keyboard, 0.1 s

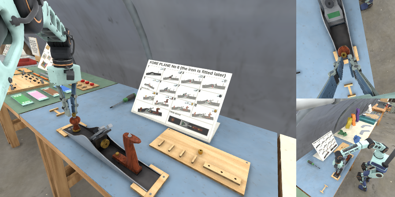R -304 321 578, -1 100 0, -59 -1 -81, 17. Base. Camera 423, 2 41 91, 100 -4 0

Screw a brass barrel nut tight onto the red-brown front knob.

> d12 s9 x1
